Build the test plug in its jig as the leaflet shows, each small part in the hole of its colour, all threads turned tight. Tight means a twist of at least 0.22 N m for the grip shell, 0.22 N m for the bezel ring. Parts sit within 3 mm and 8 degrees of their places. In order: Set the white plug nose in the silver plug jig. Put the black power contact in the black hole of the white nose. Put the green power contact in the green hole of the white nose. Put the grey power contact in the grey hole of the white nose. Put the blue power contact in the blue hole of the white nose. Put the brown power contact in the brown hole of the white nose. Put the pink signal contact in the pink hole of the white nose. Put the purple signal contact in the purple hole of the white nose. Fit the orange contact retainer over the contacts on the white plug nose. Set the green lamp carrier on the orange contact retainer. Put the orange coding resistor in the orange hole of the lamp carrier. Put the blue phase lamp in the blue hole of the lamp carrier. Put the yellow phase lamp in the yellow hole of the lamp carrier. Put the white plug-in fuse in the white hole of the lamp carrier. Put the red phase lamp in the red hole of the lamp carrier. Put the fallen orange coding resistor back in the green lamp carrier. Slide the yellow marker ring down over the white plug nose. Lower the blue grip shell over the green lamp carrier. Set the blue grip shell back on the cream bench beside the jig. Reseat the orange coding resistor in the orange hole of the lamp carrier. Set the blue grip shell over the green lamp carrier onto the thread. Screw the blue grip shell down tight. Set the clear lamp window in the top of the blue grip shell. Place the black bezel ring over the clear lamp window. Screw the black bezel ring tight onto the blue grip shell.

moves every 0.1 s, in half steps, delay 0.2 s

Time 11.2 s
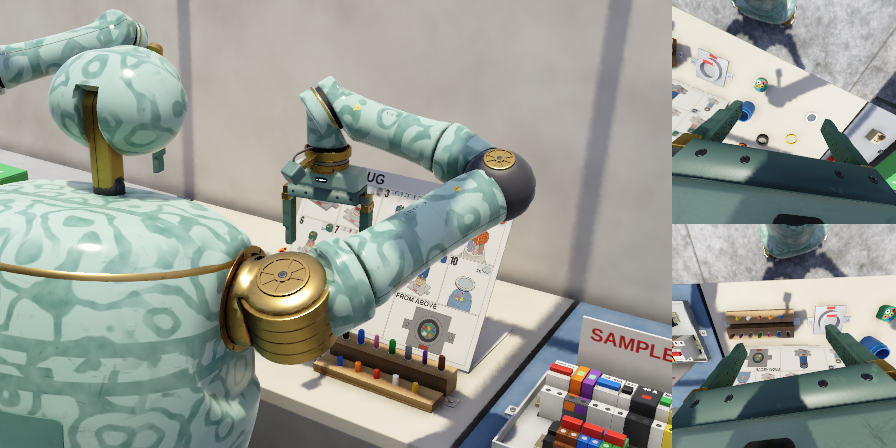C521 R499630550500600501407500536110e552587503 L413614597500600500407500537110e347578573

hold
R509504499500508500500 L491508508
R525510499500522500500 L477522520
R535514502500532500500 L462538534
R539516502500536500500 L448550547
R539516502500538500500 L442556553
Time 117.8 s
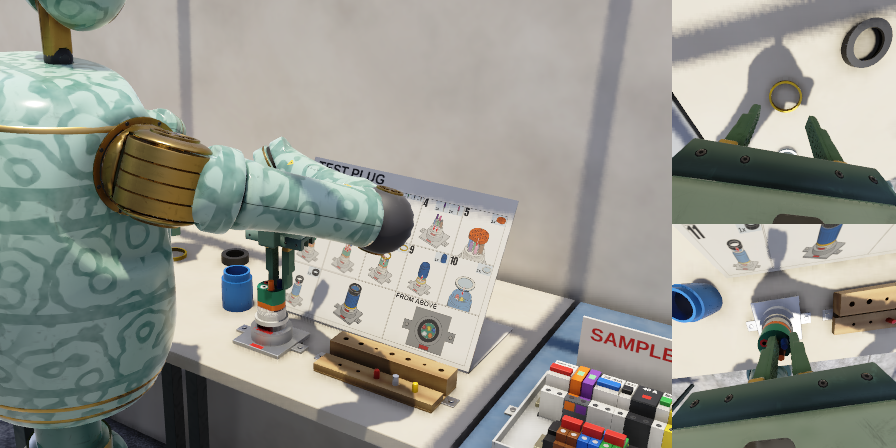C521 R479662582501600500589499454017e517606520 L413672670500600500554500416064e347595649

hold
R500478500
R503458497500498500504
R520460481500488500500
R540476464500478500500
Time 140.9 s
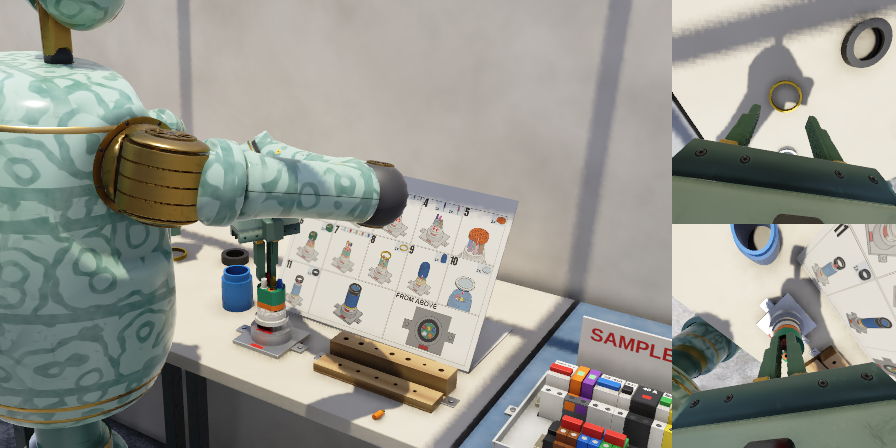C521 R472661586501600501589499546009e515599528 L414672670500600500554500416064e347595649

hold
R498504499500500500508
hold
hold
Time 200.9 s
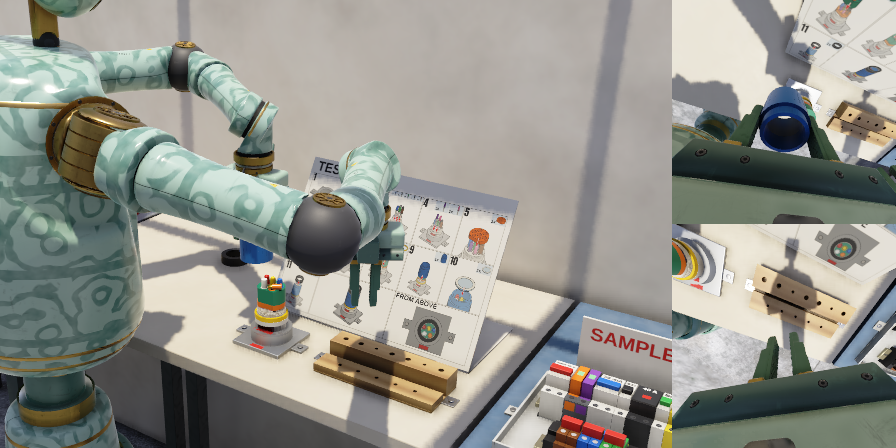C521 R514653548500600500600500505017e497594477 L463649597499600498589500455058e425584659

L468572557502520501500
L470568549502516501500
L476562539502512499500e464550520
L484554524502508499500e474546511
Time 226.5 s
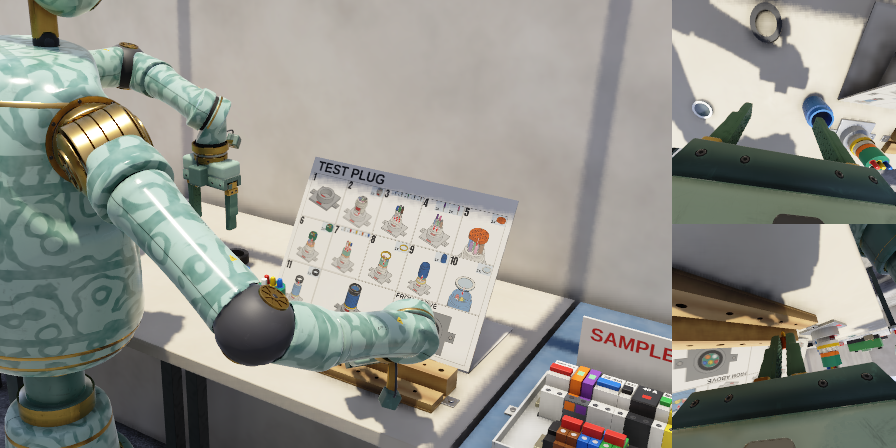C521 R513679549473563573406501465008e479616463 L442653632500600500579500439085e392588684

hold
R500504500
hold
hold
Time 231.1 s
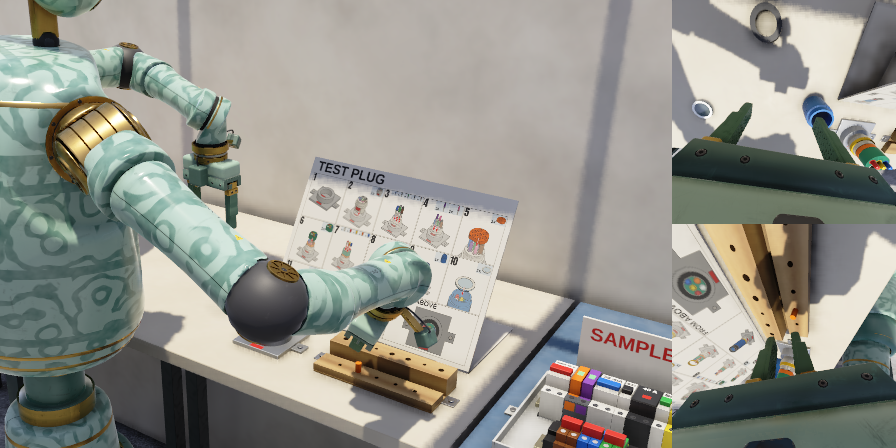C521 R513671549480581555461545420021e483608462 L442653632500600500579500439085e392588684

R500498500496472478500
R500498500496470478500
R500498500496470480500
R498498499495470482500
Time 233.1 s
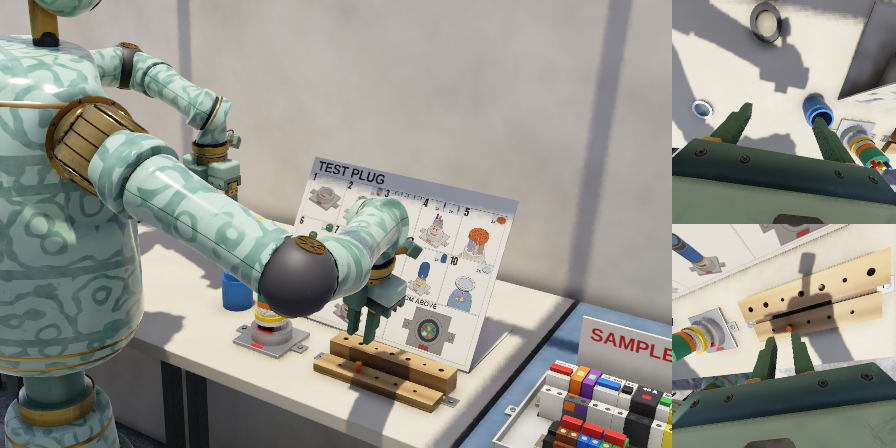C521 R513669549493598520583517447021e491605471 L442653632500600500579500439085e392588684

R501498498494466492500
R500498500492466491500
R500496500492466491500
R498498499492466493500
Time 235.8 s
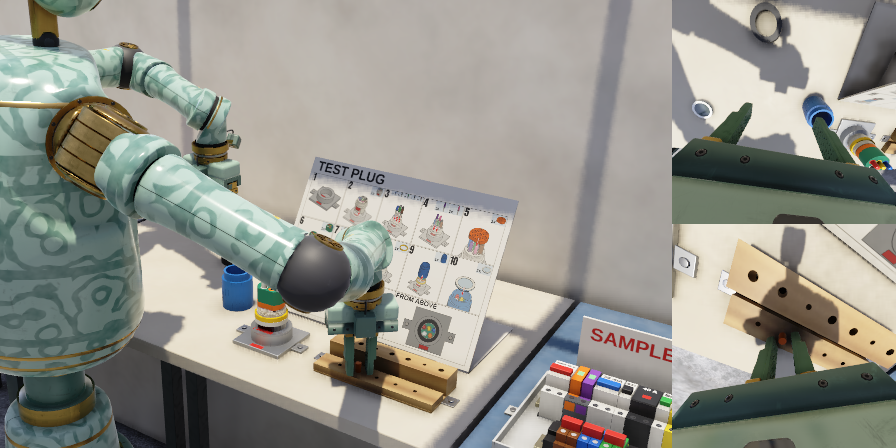C521 R513685548500600500599500515021e495608481 L442653632500600500579500439085e392588684

R498500499500500500497
hold
R500496500
R501484498
R501470498
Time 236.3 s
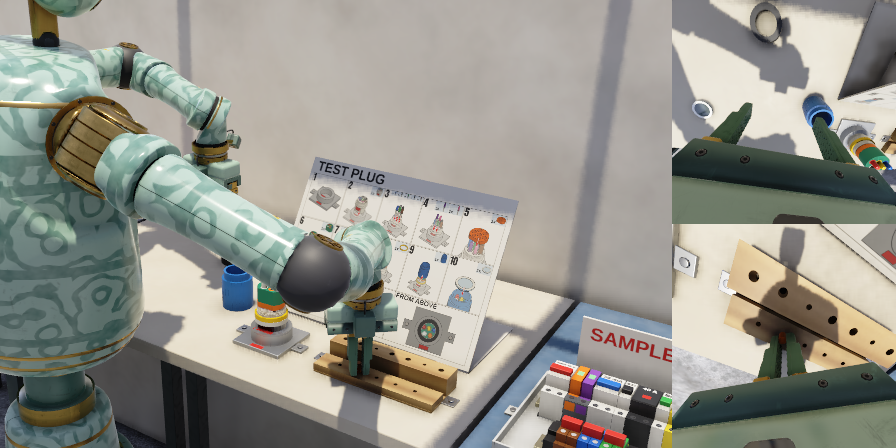C521 R513684548501600500599499515009e495608481 L442653632500600500579500439085e392588684

R498460499
R495452503
R484446512
R470444524
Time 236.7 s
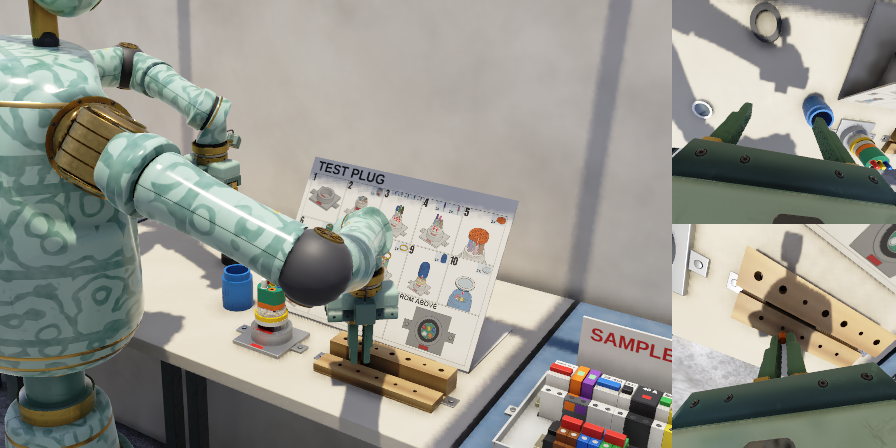C521 R513676548501600500599499515009e495605479 L442653632500600500579500439085e392588684

R450448539
R435452549
R429454554
R429456556
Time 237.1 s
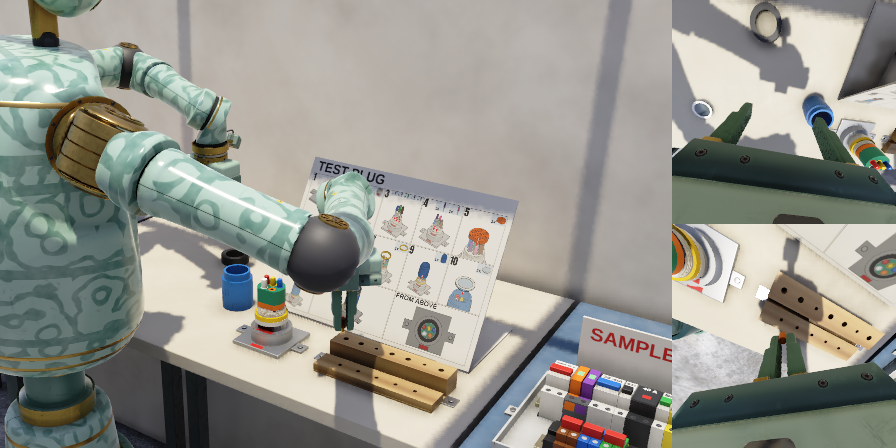C521 R502664556501600501599499515009e498602484 L442653632500600500579500439085e392588684

R429456556
R429456556
R431462554
R437472550
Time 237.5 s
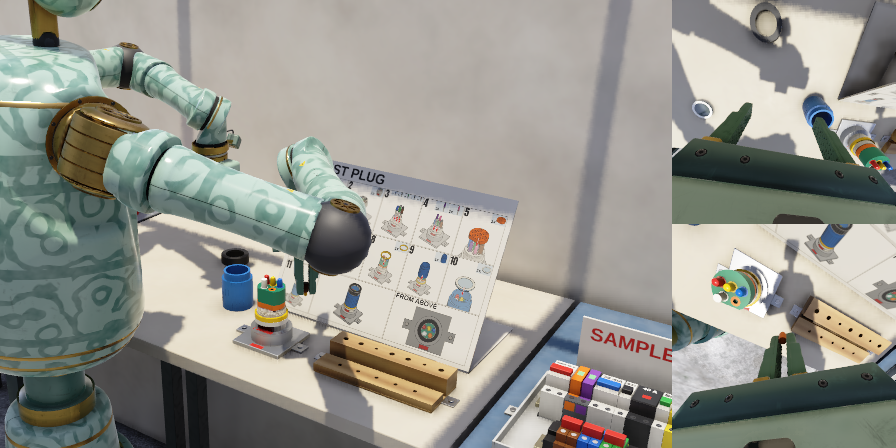C521 R486654569501600501599499515009e502601498 L442653632500600500579500439085e392588684

R453494536
R473516521
R489528509
R496530501
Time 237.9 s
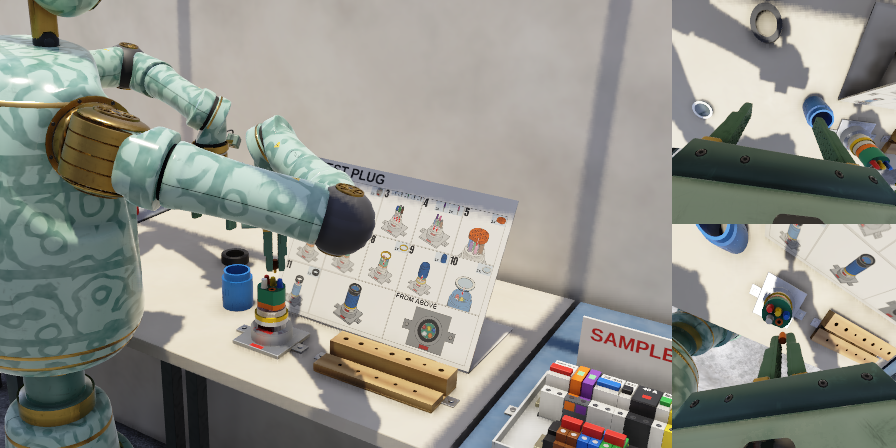C521 R476653577501600500599499515009e503603510 L442653632500600500579500439085e392588684

R498518499
hold
hold
hold
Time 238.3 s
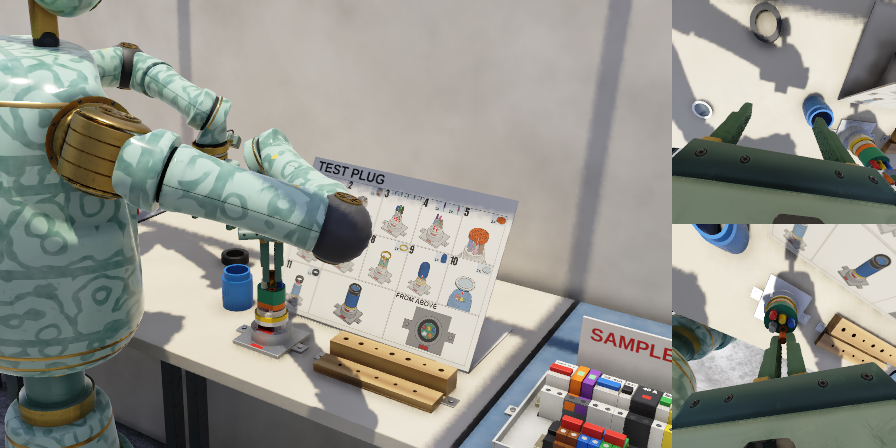C521 R476657577501600501599499515009e502605510 L442653632500600500579500439085e392588684

hold
R501504498504502501500
R501508498508504500500
R500506500506504500500
R498506499
hold
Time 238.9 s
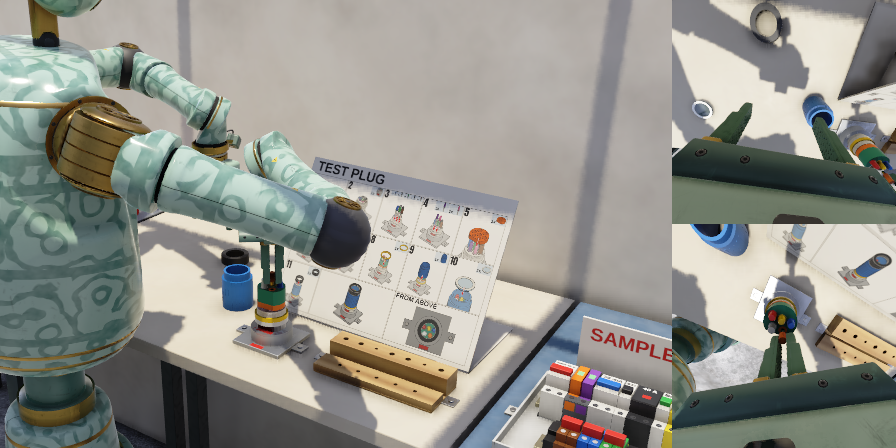C521 R476658577500600504599499513009e501607507 L442653632500600500579500439085e392588684

hold
hold
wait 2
R500502500496500499500
R500506500492500500500
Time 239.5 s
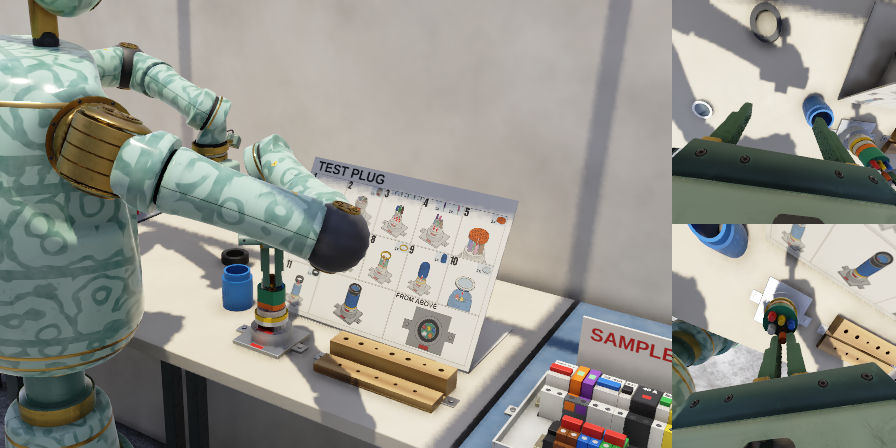C521 R476659577500600504599499513009e501607507 L442653632500600500579500439085e392588684

R499508502
R500508500
hold
hold
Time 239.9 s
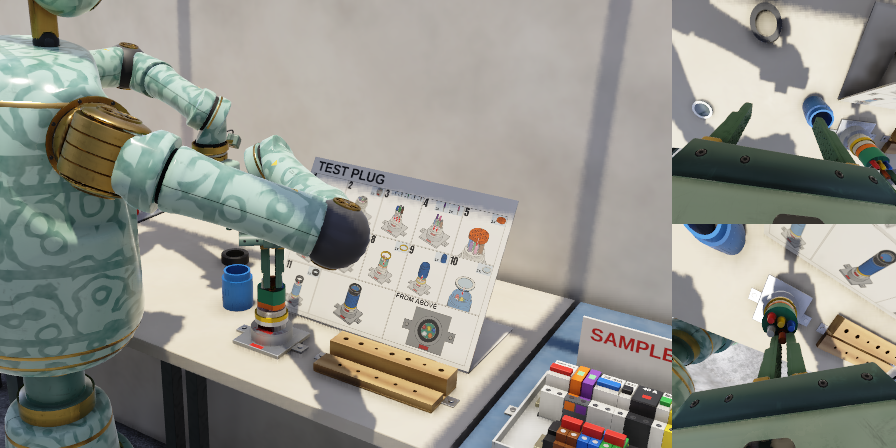C521 R476660577500600501599499513009e501607509 L442653632500600500579500439085e392588684

R498500499
hold
hold
hold
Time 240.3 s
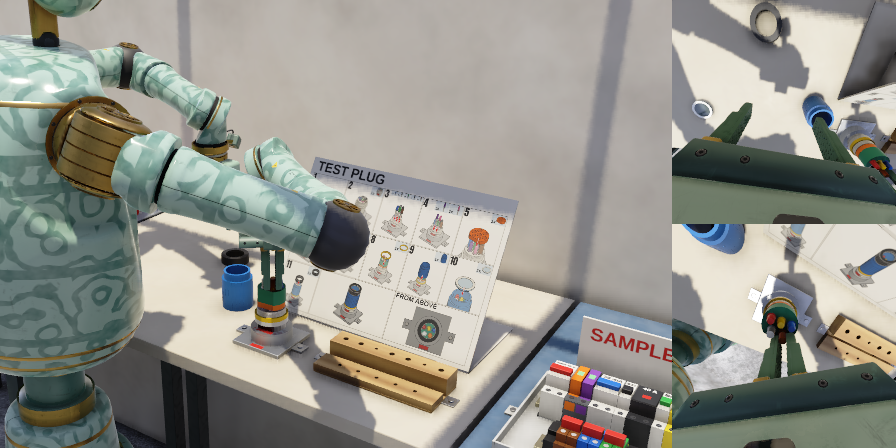C521 R476661577501600501599499513009e501608509 L442653632500600500579500439085e392588684

R500504500
R500508500
hold
hold
hold
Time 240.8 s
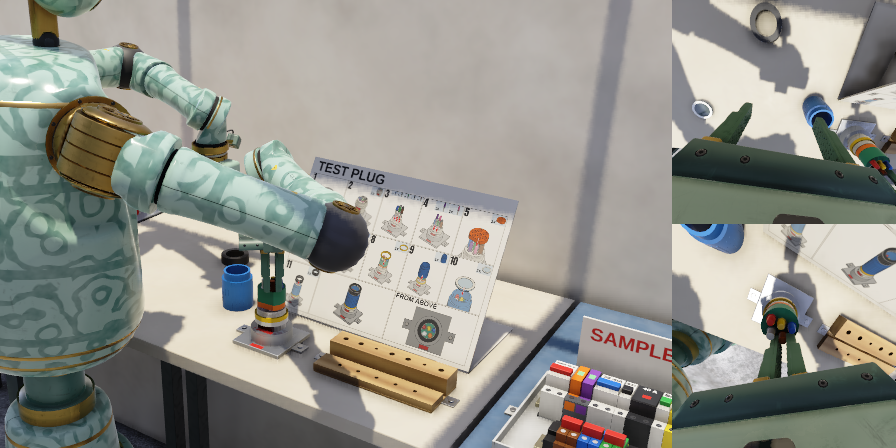C521 R476662577500600501599499513009e501608509 L442653632500600500579500439085e392588684

hold
hold
R500500500500500500508
hold
hold
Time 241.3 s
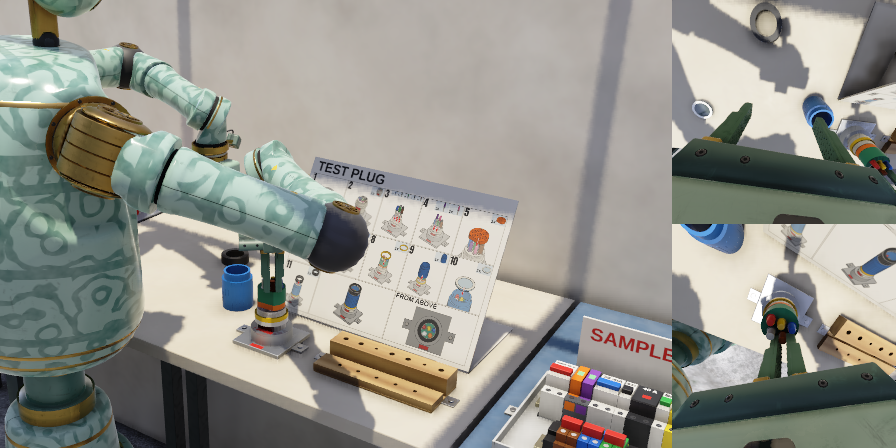C521 R476662577501600501599499513017e501608509 L442653632500600500579500439085e392588684

hold
R499498498
R499494496
R499490496
R499490496
R499480496
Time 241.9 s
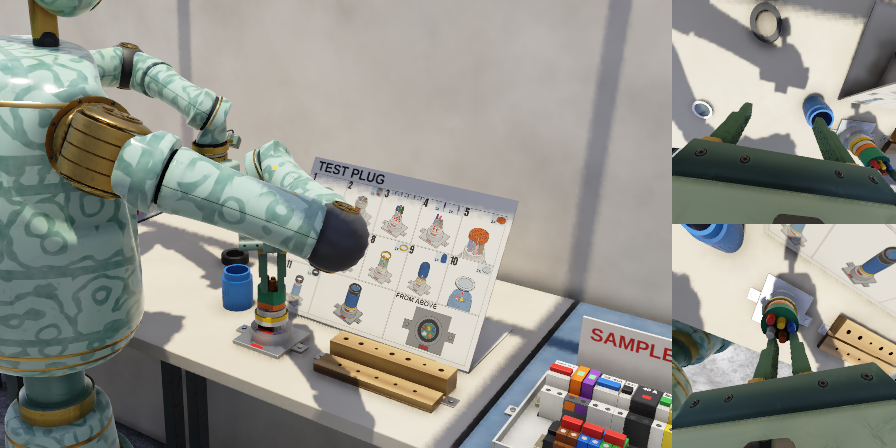C521 R476661577500600501599499513017e501607508 L442653632500600500579500439085e392588684

R499462498
R498464499
R500482500
hold
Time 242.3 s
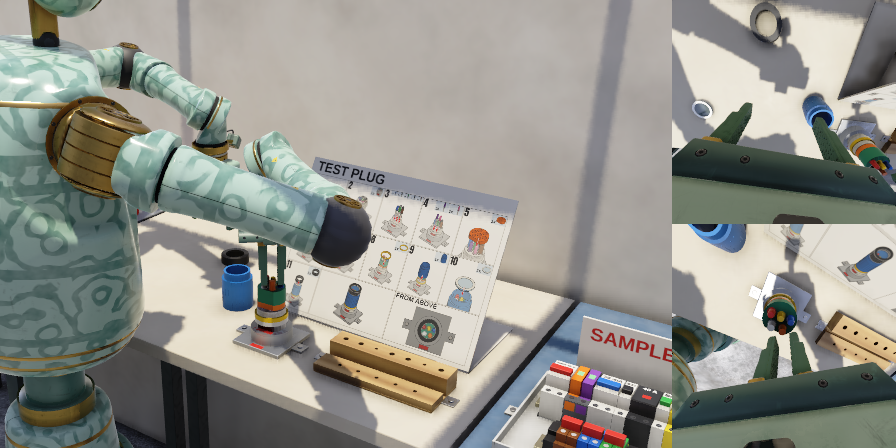C521 R476656576501600501599499513017e502604508 L442653632500600500579500439085e392588684

hold
hold
hold
R520498483 L515504473
R544498465e499494449 L534512443
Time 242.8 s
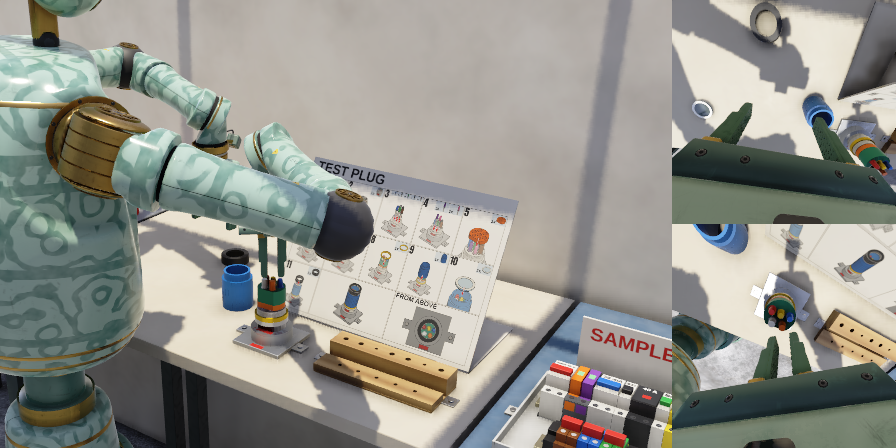C521 R476654576500600501599499513017e502604508 L442653632500600500579500439085e392588684

R568498448e494488429 L547518420500502500500
R579496439e492480422 L549522415
R583496435 L534532435
R581496439 L516542467
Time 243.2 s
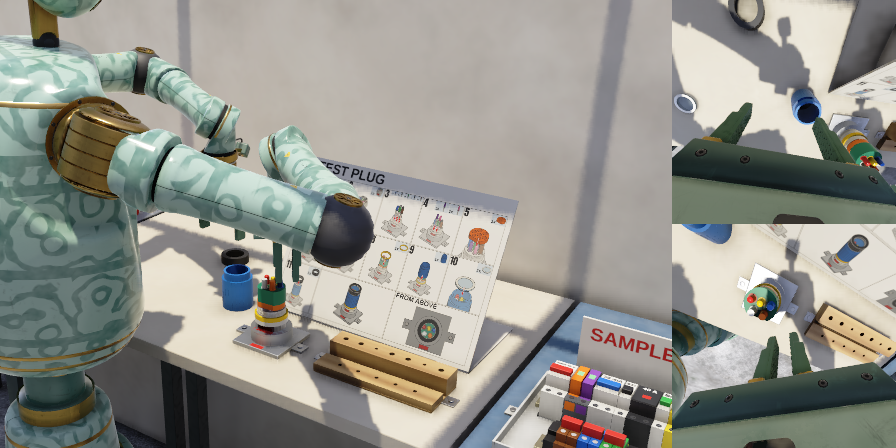C521 R487654568500600501599500513017e502601494 L450657619500600500579500438085e408591675

R581494439 L505540489
R579494441 L501530498
R563496452 L500514500
R543498467499500502500 L498504499
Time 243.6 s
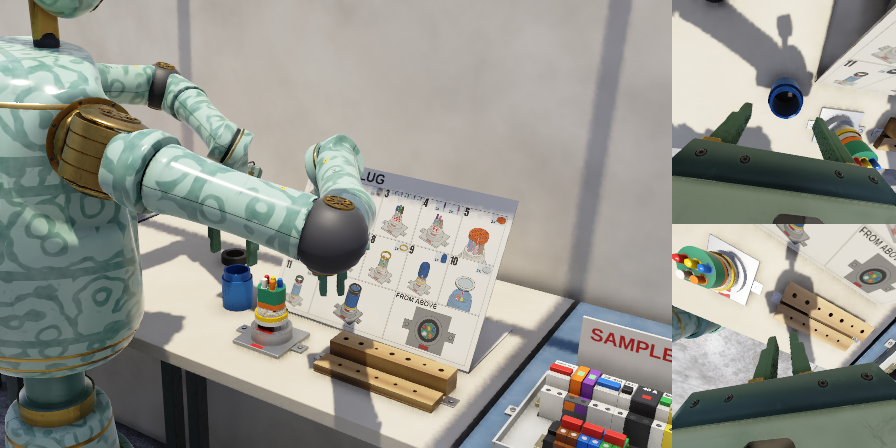C521 R506653554500600501599500513017e498596480 L454665613500600500579500438085e412597671

R522498484 L498500499
hold
R498500499499500498500
hold
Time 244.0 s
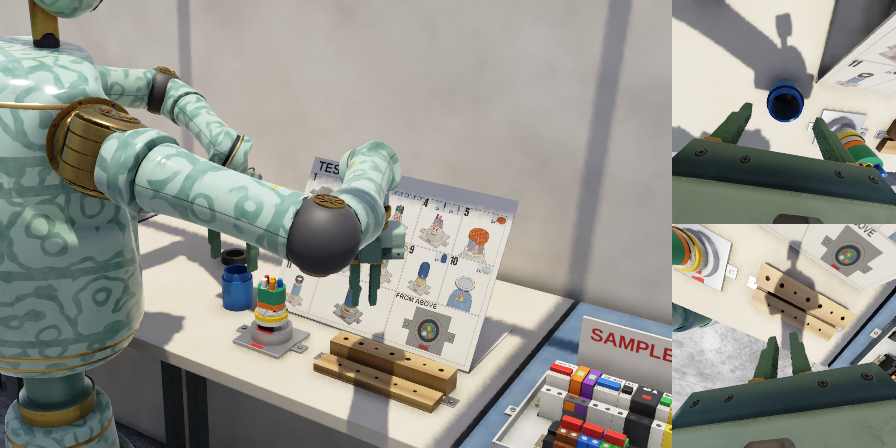C521 R514653548499600501599501513017e497594477 L454666613500600500579500438085e412597671

hold
hold
L503516505
L508534509499500502500
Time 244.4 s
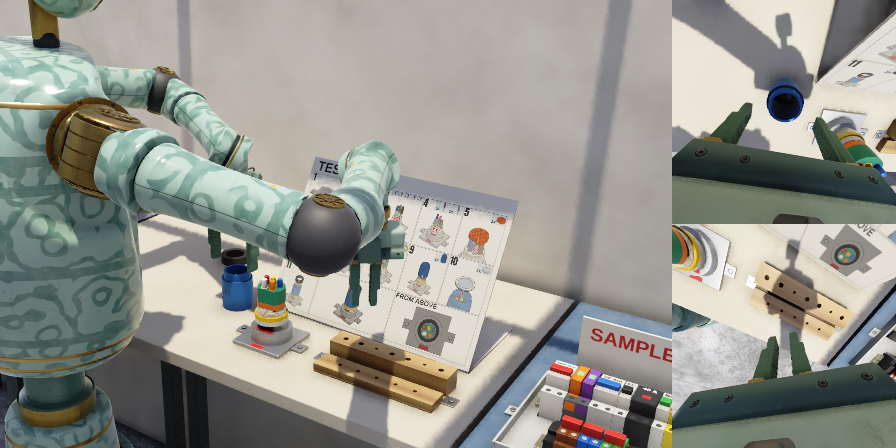C521 R514653548500600500599500513017e497594477 L454666613500600500579500438085e412597671

L504544507
L499546502
L498542499
L500536500
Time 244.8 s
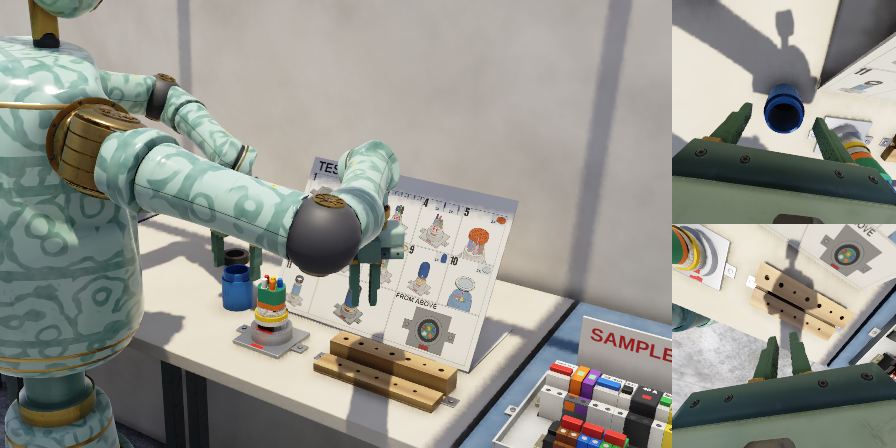C521 R514653548500600500599500513017e497594477 L455674614499600500579500438085e411603670

L500520500
hold
hold
L498498499500500500467
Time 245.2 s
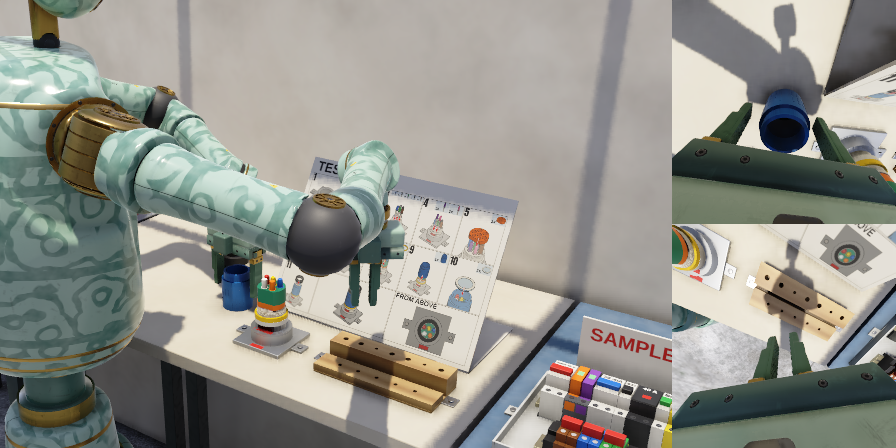C521 R514653548500600500599500513017e497594477 L455680614500600500579500438085e410606669

hold
hold
hold
hold
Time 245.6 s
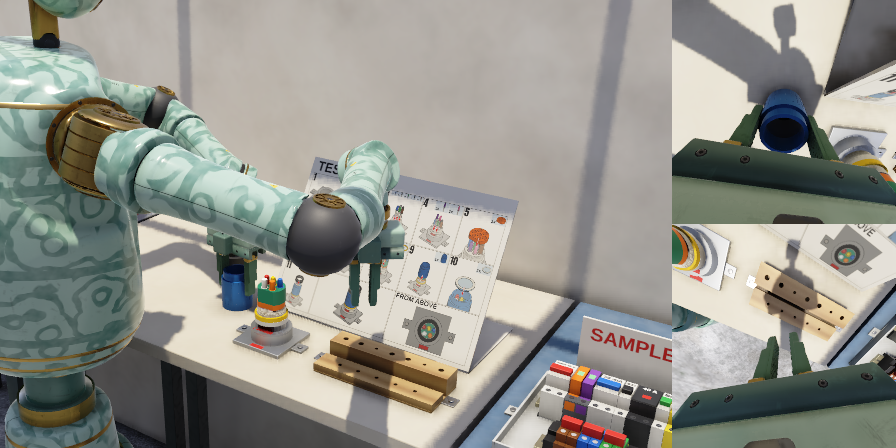C521 R514653548500600500599500513017e497594477 L455680614500600500579500438058e410606669

L498500499500500500491
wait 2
L500490500
L501476498
L506448487
L514422475
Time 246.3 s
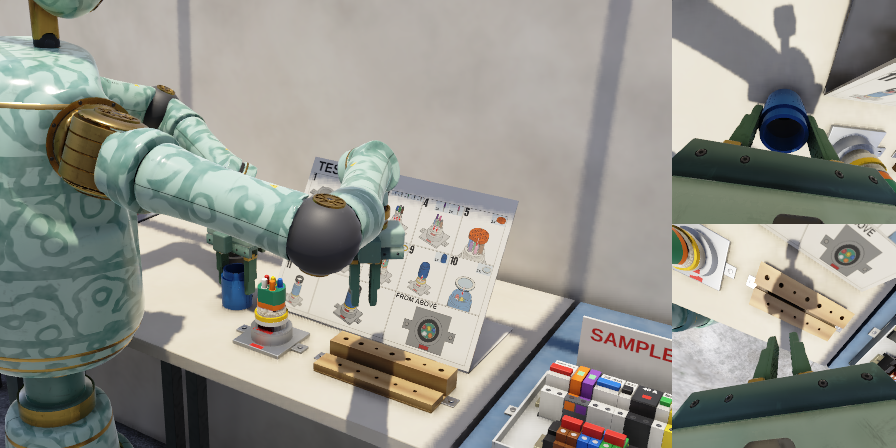C521 R514653548500600500599500513017e497594477 L455678614499600500579500438058e411605669

L522414461
L528414448500498500500
L531416440
L533422439
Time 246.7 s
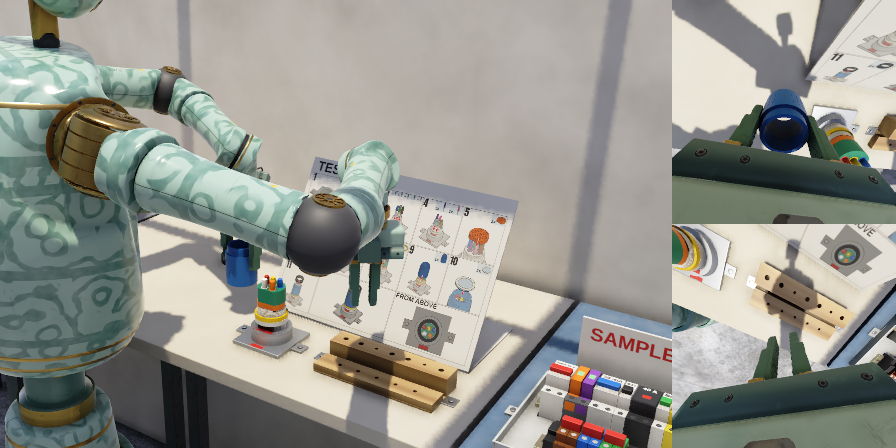C521 R514653548500600500599500513017e497594477 L459660606500600500579500439058e419593665

L535432433498498499500
L539440426
L539454426498498499500
L535472433
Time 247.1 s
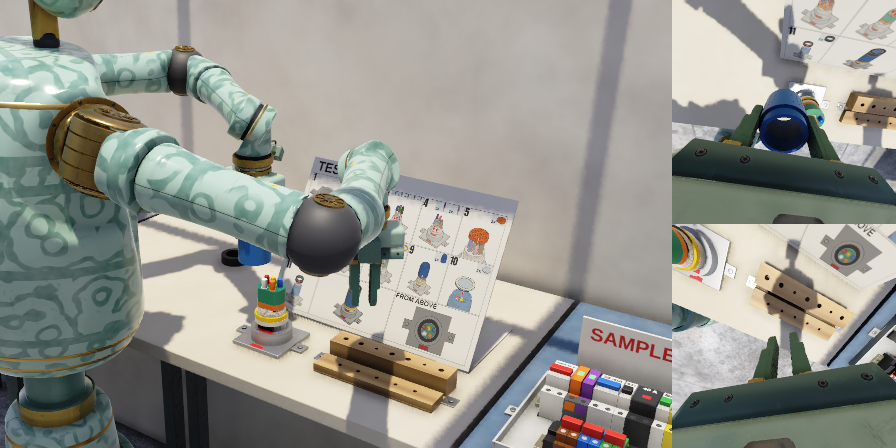C521 R514653548500600500599500513017e497594477 L467644591499600500580500439058e429582653

L524500455
L513524477
L502534492
L500530500500498500500
